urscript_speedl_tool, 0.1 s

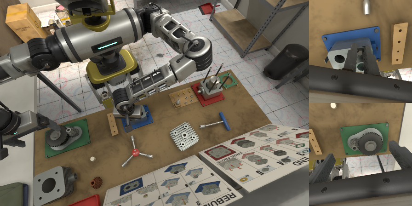R -409 511 132, 0 100 0, -88 0 -47, 110. L -113 653 243, 0 100 0, -100 0 4, 14. Base. Camera 736, 0 89 45, 100 1 0

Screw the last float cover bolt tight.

speedl(in_tool([0.000, 0.000, 0.000, 0.00, 0.00, 0.00]), a=5) # right
rq_move(0) # right
speedl(in_tool([-0.002, -0.014, 0.001, -0.02, 0.00, -2.10]), a=5) # left
rq_move(222) # left
set_base([0.000, 0.000, 0.00])
